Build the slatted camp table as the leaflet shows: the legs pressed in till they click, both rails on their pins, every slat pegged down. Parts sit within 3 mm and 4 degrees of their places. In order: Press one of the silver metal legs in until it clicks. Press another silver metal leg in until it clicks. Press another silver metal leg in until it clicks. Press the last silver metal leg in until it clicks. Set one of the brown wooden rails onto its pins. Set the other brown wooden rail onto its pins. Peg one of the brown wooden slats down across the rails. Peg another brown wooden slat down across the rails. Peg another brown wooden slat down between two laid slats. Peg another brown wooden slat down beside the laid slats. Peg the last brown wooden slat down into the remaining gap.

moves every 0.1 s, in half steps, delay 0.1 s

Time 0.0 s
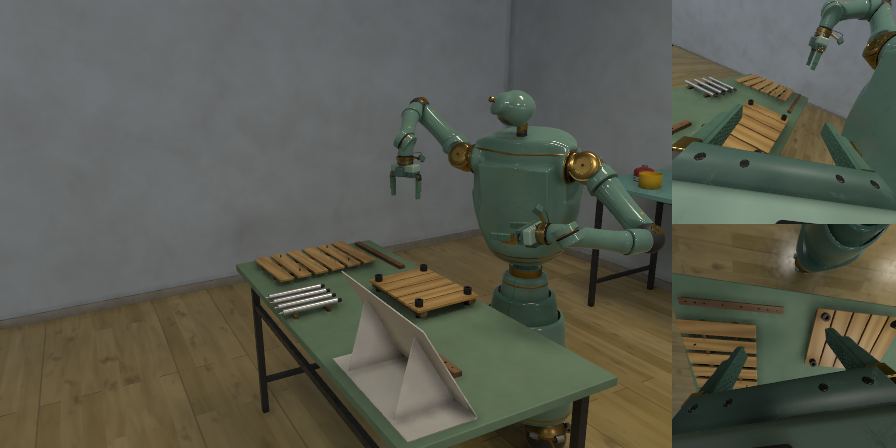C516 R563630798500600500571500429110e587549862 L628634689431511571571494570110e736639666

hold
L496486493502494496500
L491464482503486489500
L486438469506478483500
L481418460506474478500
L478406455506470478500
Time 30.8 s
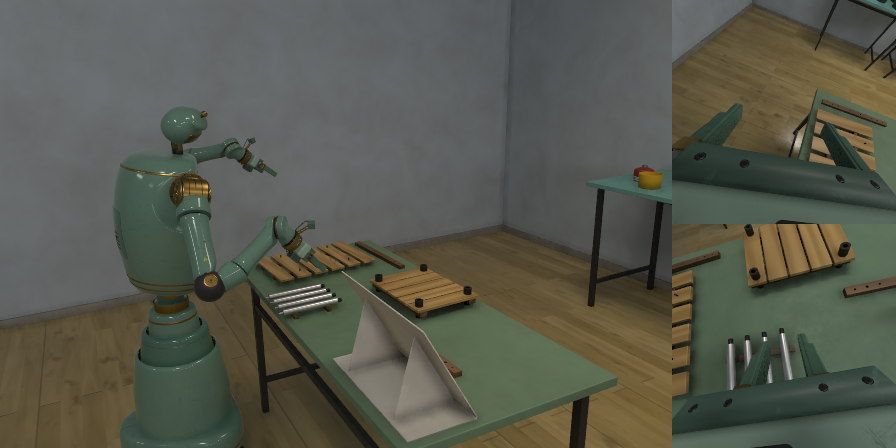C516 R479669699560576527541500409038e401653638 L420615883564560547560500420110e316597874

R444590496499502498500e402520512
R462580499e428512512
R480562502e458508511
R494536501e482504509
R497514499e493502504
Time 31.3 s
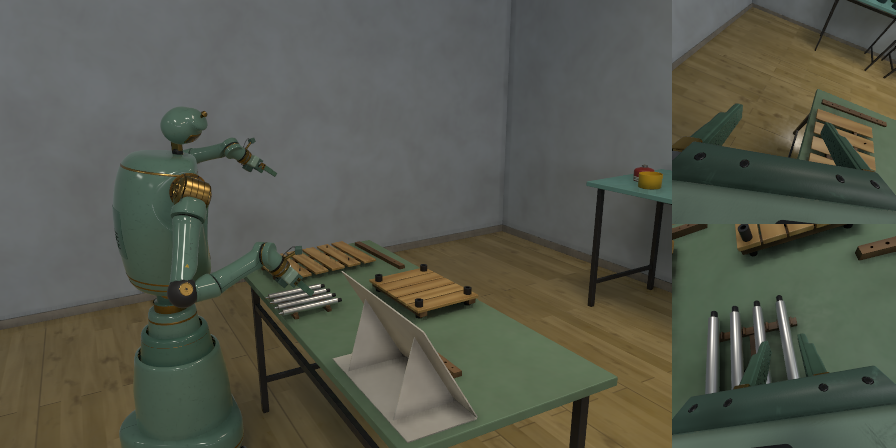C516 R469689699561575526540499409038e380658641 L420615883564560548560500420110e316597874

R499502498
hold
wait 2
R505528501501500502500
R511554503500500504500
R513560502
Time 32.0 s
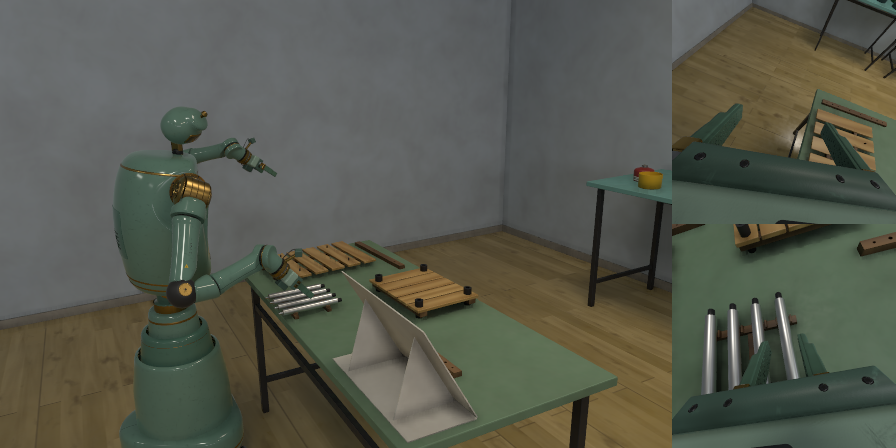C516 R469692698560575526540499409038e379658642 L420615883564560548560500420110e316597874

R508546502e499512517
R503532501e493510516
R500518500e495504508
R500506500e498500501
hold
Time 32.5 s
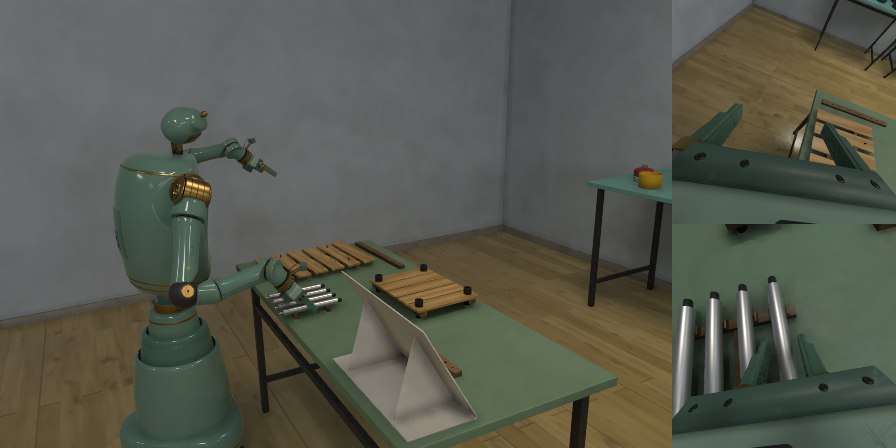C516 R471703699559576526540500409038e379660645 L420615884564560548560500420110e316597874

hold
R500498500500500500473
hold
R500500500
hold
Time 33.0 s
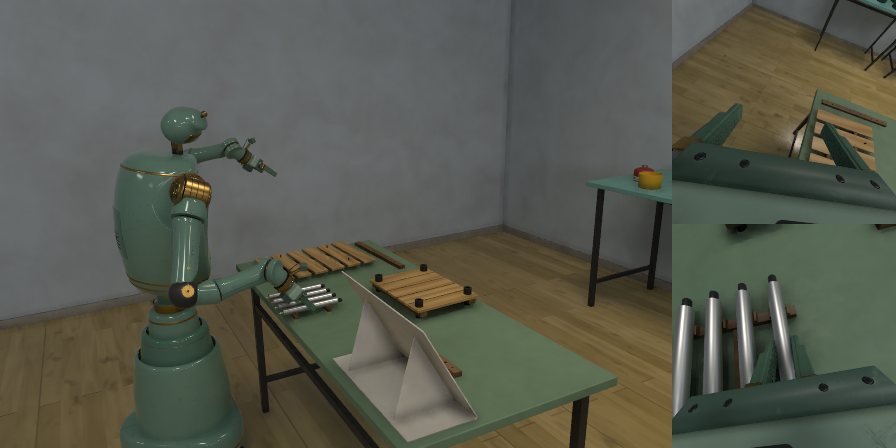C516 R471703699559577526540500409021e379660645 L420615883564560548560500420110e316597874

hold
hold
R499480498507512503500
R499462498513524506500
R499450498517532509500
R502444496521536511500
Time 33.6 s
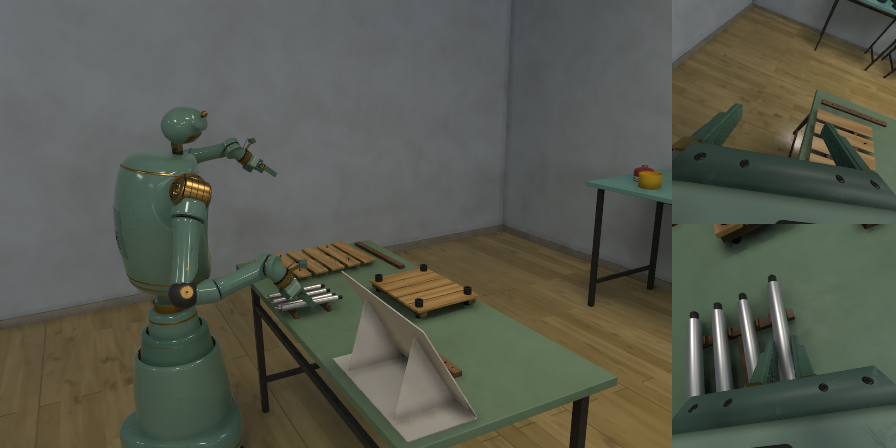C516 R471698699560577524530506405021e378661646 L420615883564560548560500420110e316597874

R507432491522540510500e503524545
R509422488522542510500e514526547
R513418483522540510500e529522548
R517418478524540509500e542520547
R521422476523542507500e551516546
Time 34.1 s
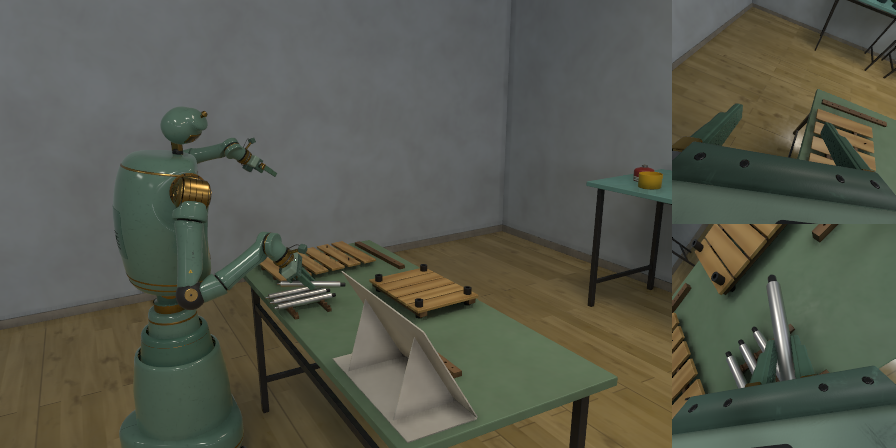C516 R473680696560578518494527404021e381667657 L420615884564560548560500420110e316597874

R522426475522542506500e559514549
R526426473522542506500e566508549
R526432473522542506500e569504550
R525436471521542504500e572498550
R525440471523542503500e571494553
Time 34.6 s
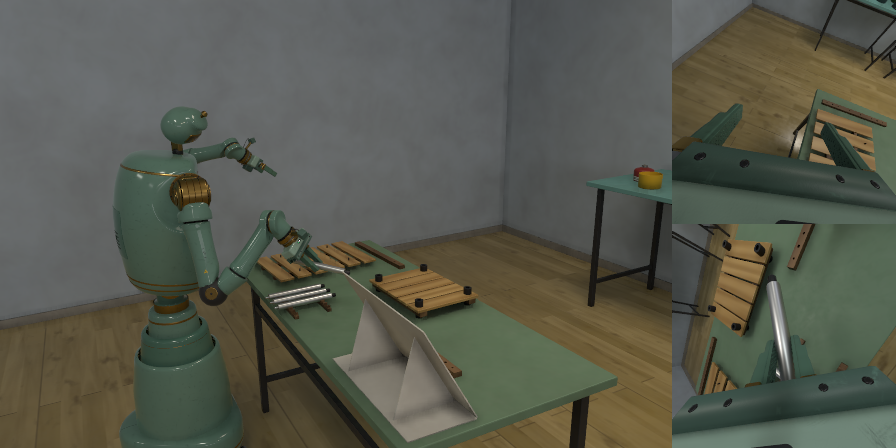C516 R480661690562578511458544421021e395670669 L420615883564560548560500420110e316597874

R527444470523542503500e569490554
R529448471523542503500e568484555
R528452469522542501500e563480555
R527456470522542498500e559478556
R527460470522544498500e553476550
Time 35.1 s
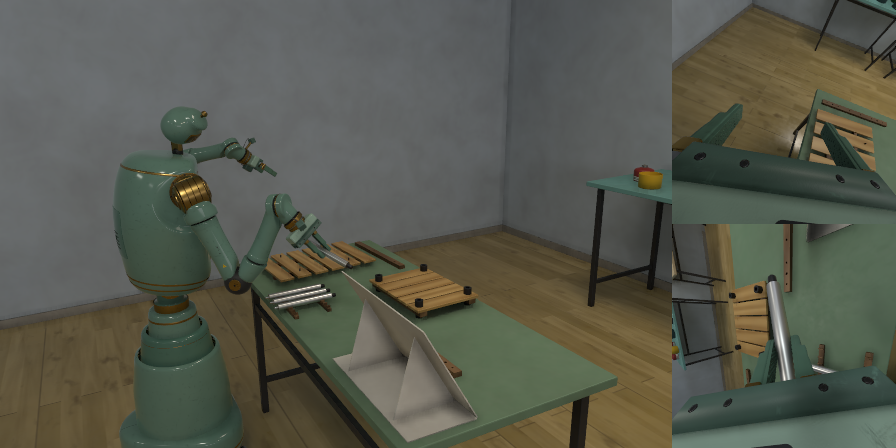C516 R487648682563578503433556452021e413667683 L420615883564560548560500420110e316597874

R529464471524544497500e548474541
R528468472524542497500e541474527
R527474470523540496500e536478514
R527476470522540494500e530482503
R527480470522542494500e525484495
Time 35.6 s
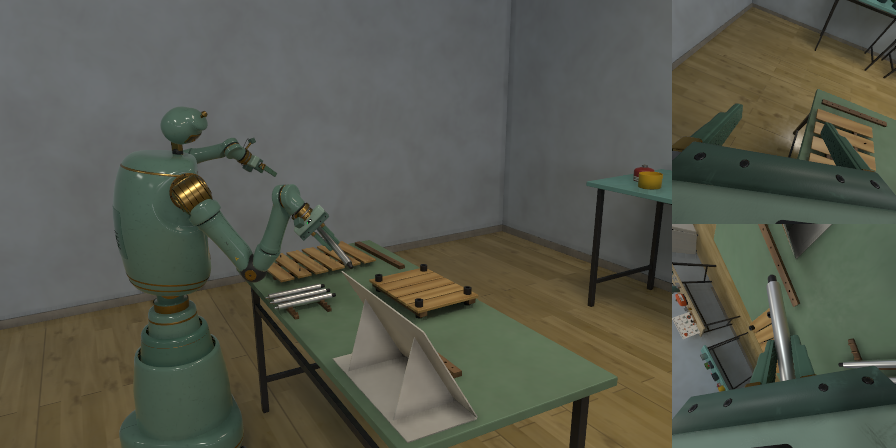C516 R494640675564576495423564493021e425660693 L420616883564560548560500420110e316597874

R527482470522542494500e519486489
R526486473524540493500e516488488
R526490473524540493500
R526494473523540491500
R526498473522540489500
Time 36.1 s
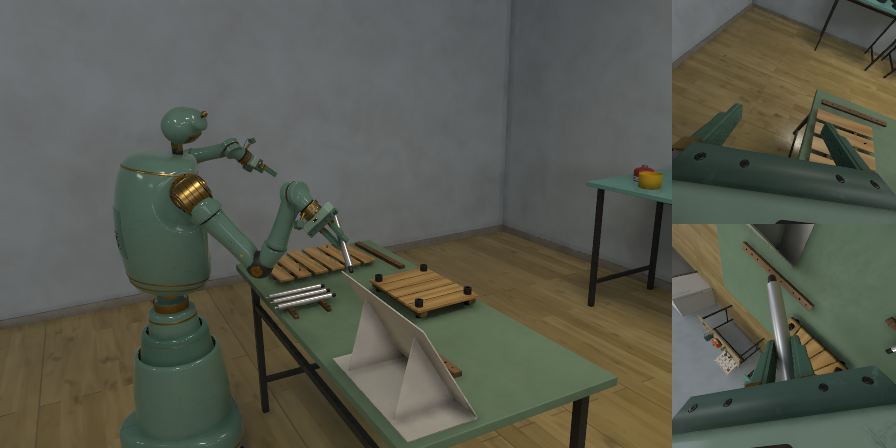C516 R501637668565575486432565534021e430657691 L420615883564560548560500420110e316597874

R526502473522540489500
R526504473523540488500
R528506472523540488500
R528510472523538488500
R526512473522538487500
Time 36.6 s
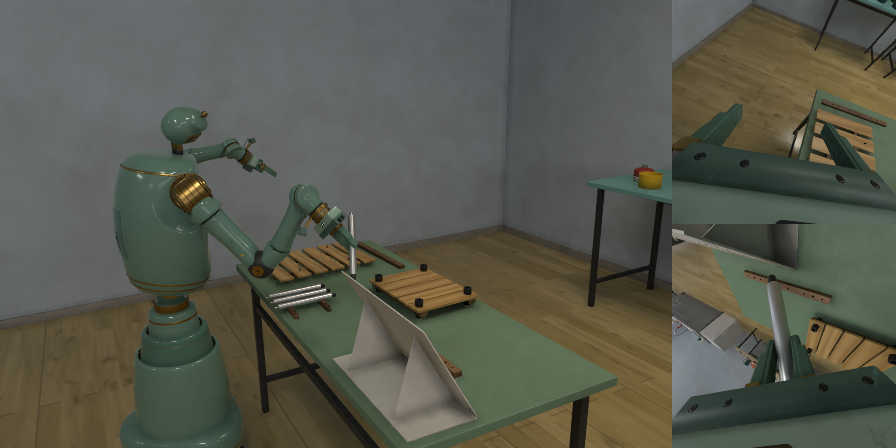C516 R509638660565573476457560568021e432656688 L420615884564560547560500420110e316597874

R526516473524538486500
R528518472524540486500
R528520472523540484500
R529522474521538485500
R530526473523538484500
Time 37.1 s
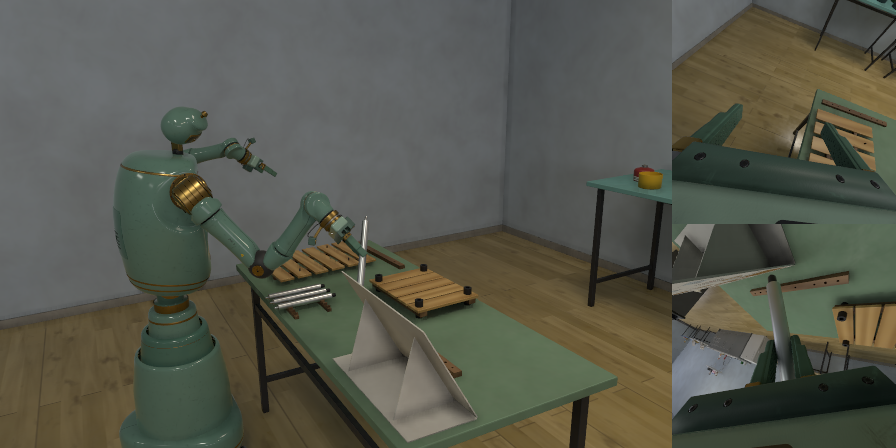C516 R516643653564570468493547588021e433655687 L420615883564560547560500420110e316597874

R529526471522538482500
R531526470522536482500e501498490
R533526469522536482500
R535526465524538481500
R539526463523538480500
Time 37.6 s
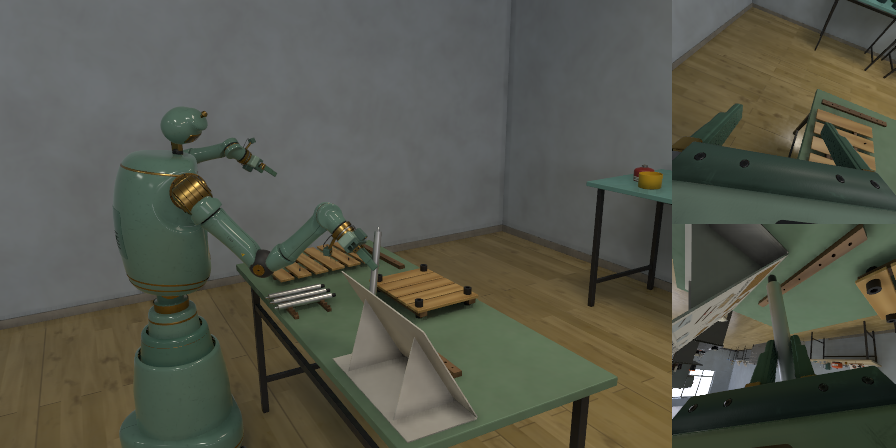C516 R524651645562568460530527592021e434654686 L420615883564560548560500420110e316597874

R544520460523536480500
R548512455521536481500
R549498452518532483500
R545486455514524485500
R529486471508514490500
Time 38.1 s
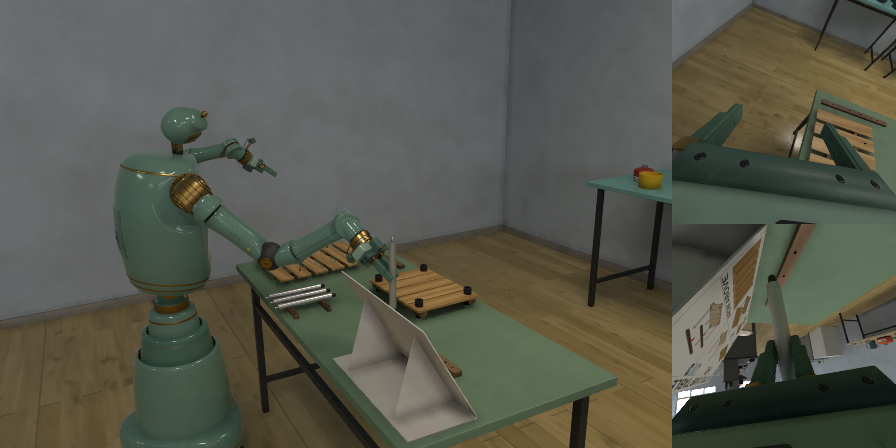C516 R537654634559566452560504580021e441647683 L420615883564560547560500420110e316597874

hold
R500498500
hold
B500499501
B500498507
B500495517
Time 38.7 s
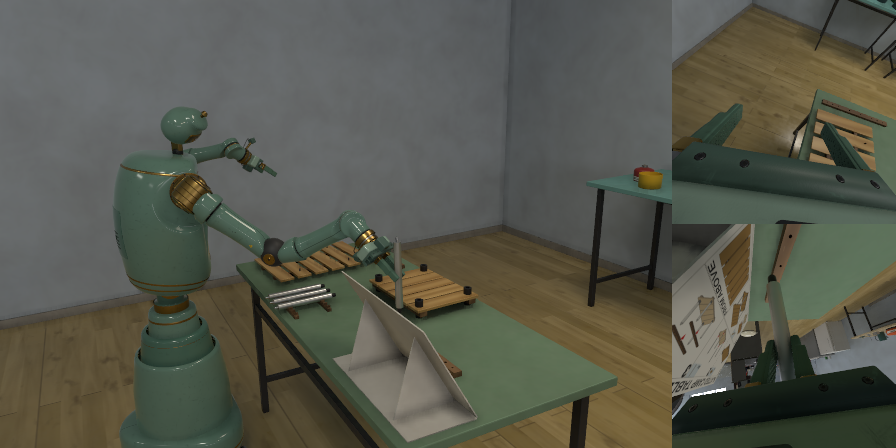C516 R539653632559565452563501578021e444643681 L420615883564560548560500420110e316597874

R498498501 B500491530
B500487542
B500484553
B501482563
B501480570
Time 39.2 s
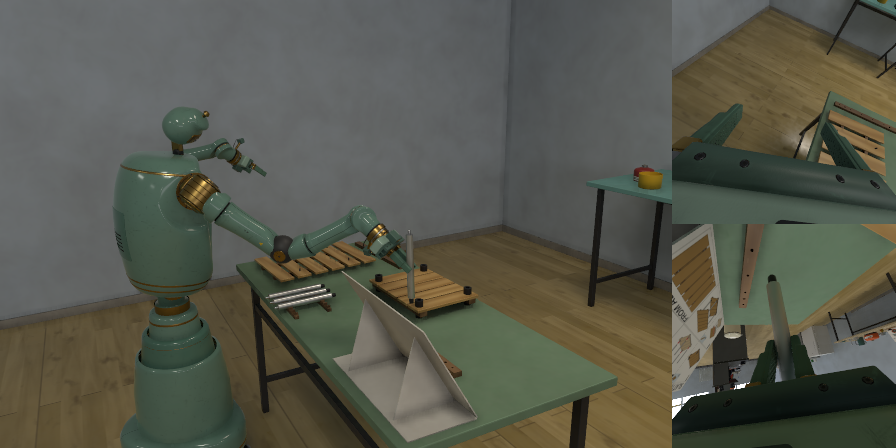C516 R552653652564565459553501585021e452643689 L404615887558560555569500428110e302597865

B501478575
B501476579
B501476580
B500476580
B500477577
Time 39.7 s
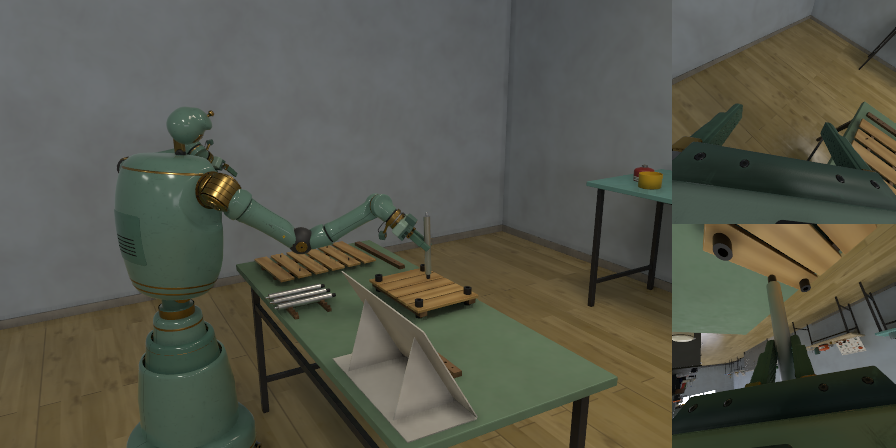C516 R572653702573565478529501596021e465643711 L366615889541560568586500449110e274597840

B501479570
B501481564
B500484555
B500487545
B500490532
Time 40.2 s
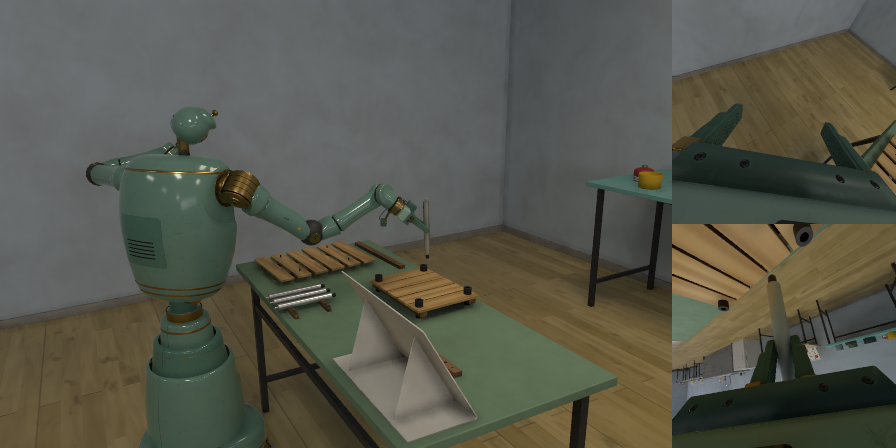C516 R578653751576565496504501600021e472643734 L333616882523560576596500471110e255597812

B500494520
hold
hold
hold
hold
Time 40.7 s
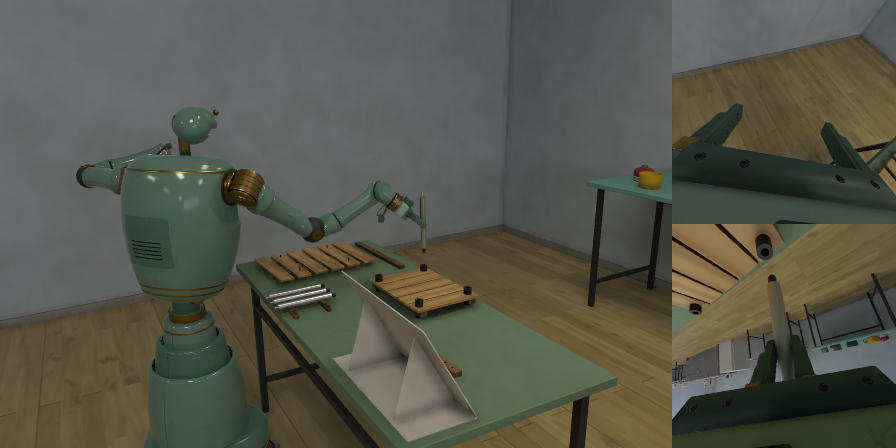C516 R577653764576565501498501600021e473643740 L324616879518560578597500477110e251597804

R500516496
R500530496501498502500
R500534496
R500526496
R500516496
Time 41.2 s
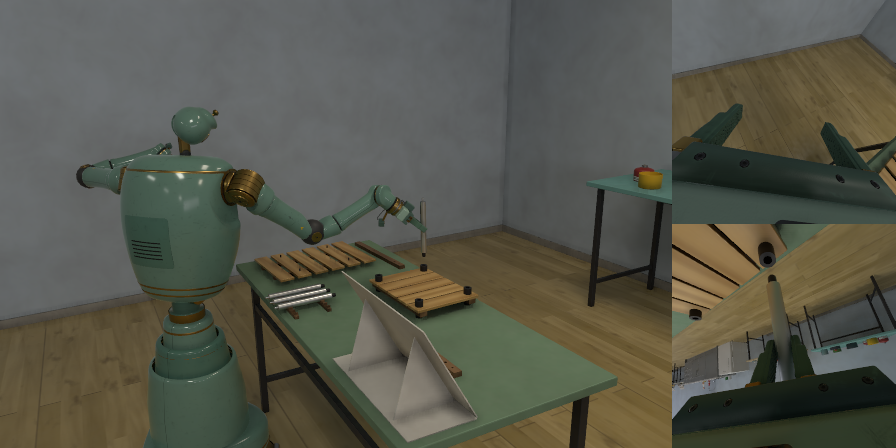C516 R578658763575566502497500600021e472645738 L324615879518560578597500477110e251597804

R499508498
hold
hold
hold
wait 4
R501514502499500503500
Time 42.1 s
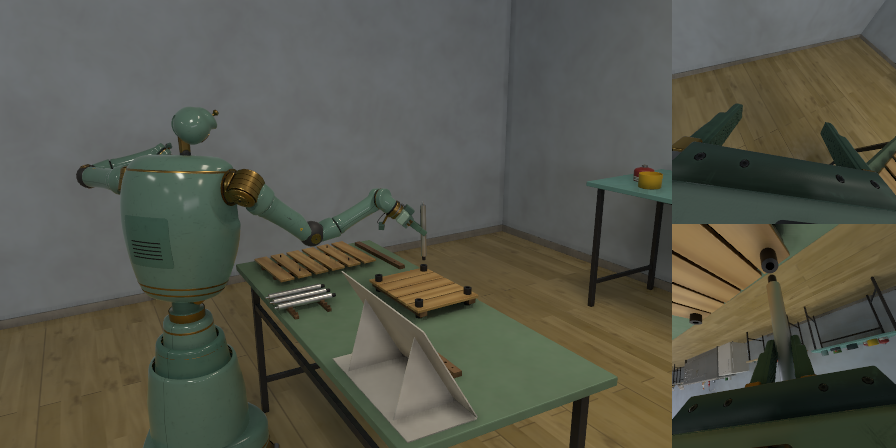C516 R577660763575566502497500600021e472646737 L324615879518560578597500477110e251597804

R502528503
R501528502499500503500
R499520498
R499518498
R499522498
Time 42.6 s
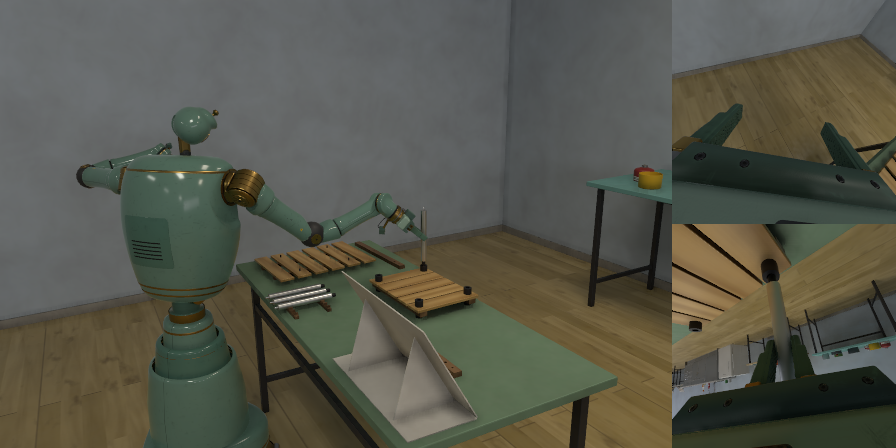C516 R578666763574567502497501600021e472646737 L324615879518560578597500477110e251597804

R500522500
R500520500
R500514500
R497512499
hold
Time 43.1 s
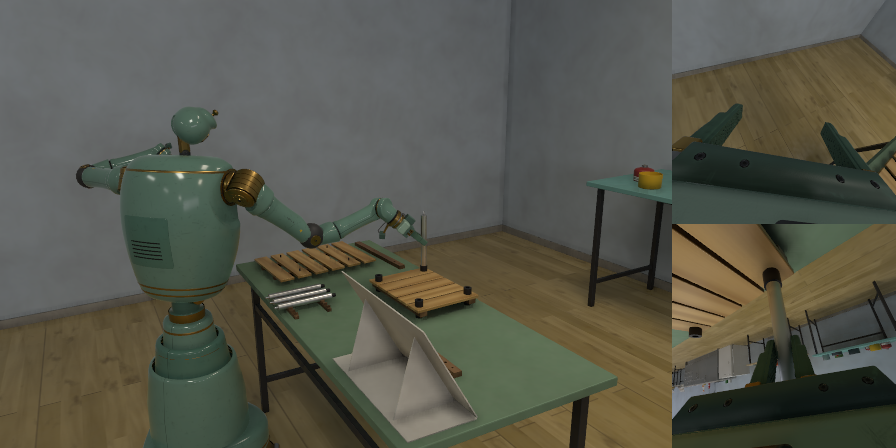C516 R578670763574567501497501600021e472647735 L324615879518560578597500477110e251597804

hold
R498502501
R498496501
R498494501
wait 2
R500494500500500500517
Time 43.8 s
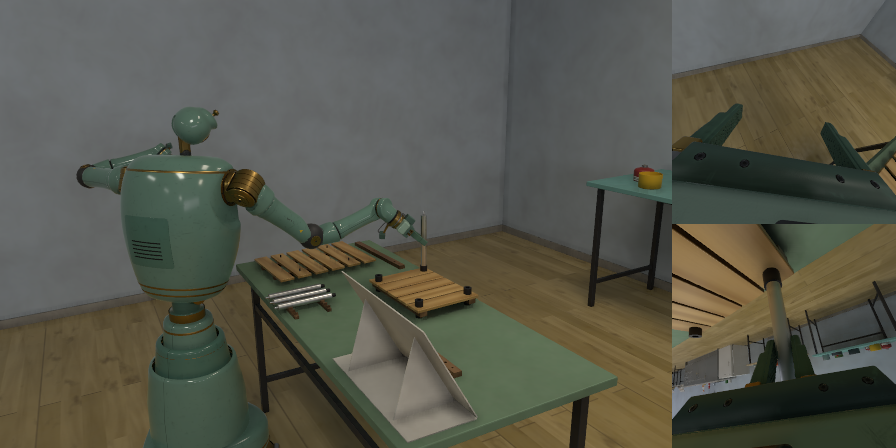C516 R578670763574567501497501600021e471647735 L324615879518560578597500477110e251597804

hold
hold
hold
hold
hold
R487496498495496499500
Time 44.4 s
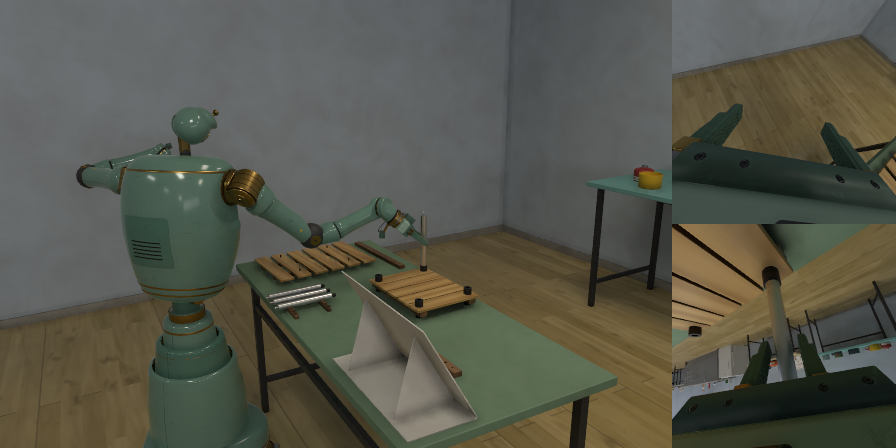C516 R578669763574567501497501600038e472647736 L324615879518560578597500477110e251597804

R467490499488486495500
R453486500479478492500
R452486501472472489500
R457490502468468489500
R463494504468468489500
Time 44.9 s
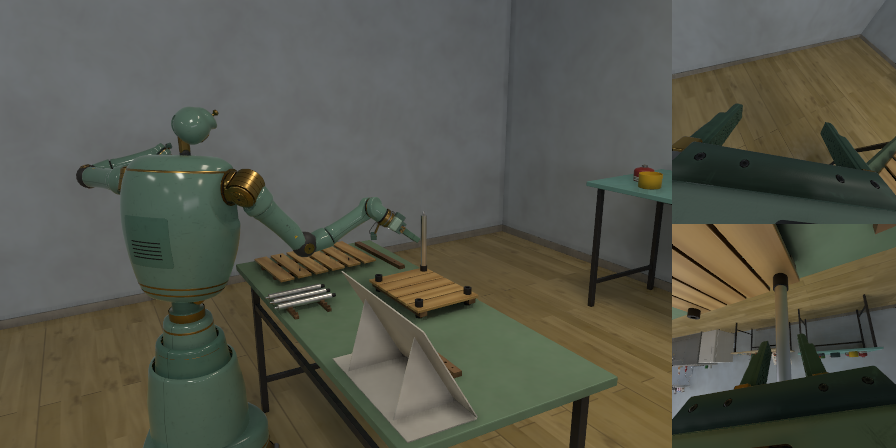C516 R569667763578563504481518597038e465654732 L324615879518560578597500477110e251597804

R466494509470468488500
R463496513468468486500
R460498515467466487500
R458502516468466489500
R457502518470468488500e492514451
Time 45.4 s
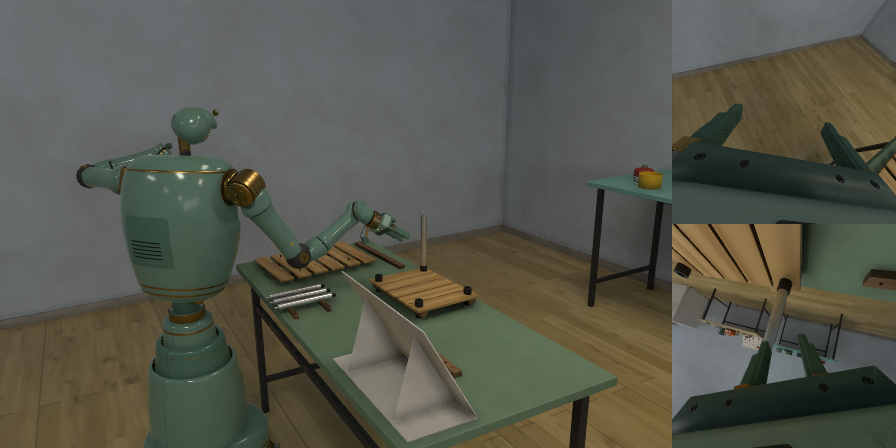C516 R559666766582556511458547578038e460661722 L324615879518560578597500477110e251597804

R456502519470468488500
R454502520470468488500
R452504521470468488500
R452506521470468488500
R451506522468466489500
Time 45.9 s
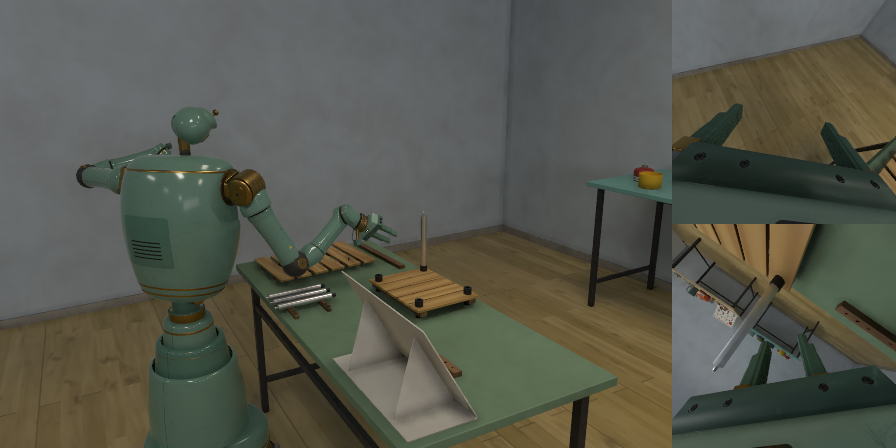C516 R547666771583551520446570547038e458664710 L324615879518560578597500477110e251597804

R449506523468466489500
R449506523470468488500
R449506523470468488500
R447506525470468488500
R447508525470468488500
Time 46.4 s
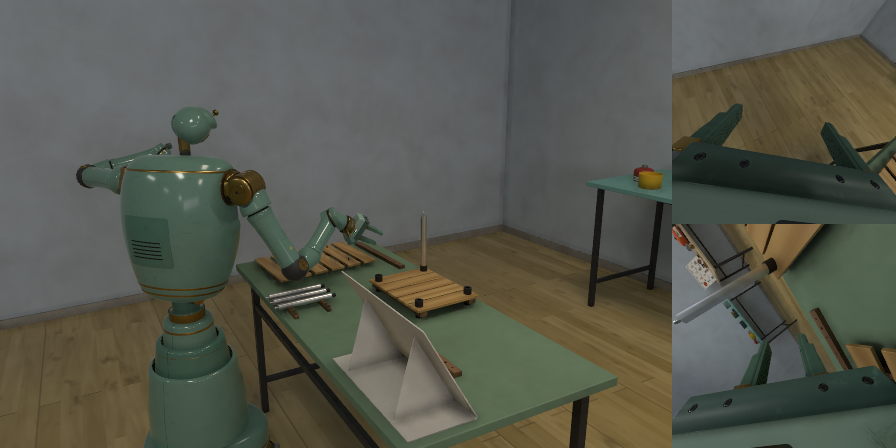C516 R534668777581550530446584508038e458664701 L324615879518560578597500477110e251597804

R445510526470468488500
R445508526470466488500
R444508524470468488500
R444508524470468488500
R444508524468468489500
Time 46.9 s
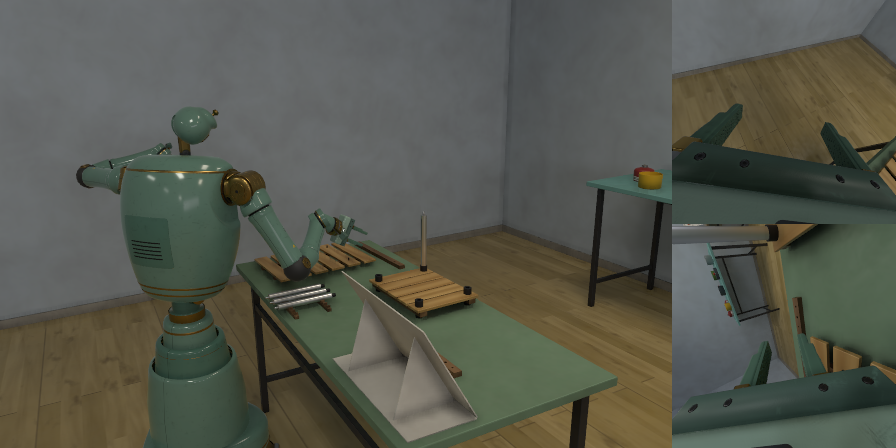C516 R520670784577551539458586470038e461662695 L324615879518560578597500477110e251597804

R443510525468468489500
R443510525470468488500
R443510525470468488500
R442510523470466488500
R440510524470466488500
